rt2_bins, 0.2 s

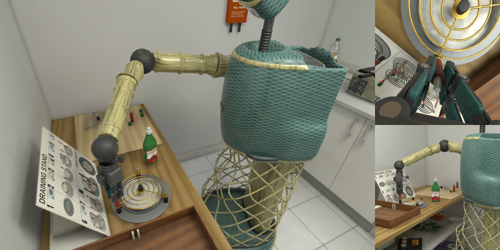R 671 334 124, 0 0 -100, -75 66 0, 17. Base. Camera 443 948 845, -7 -84 -55, -100 7 2

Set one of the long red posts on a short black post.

0 128 128 120 128 128 128 255 128 128 128
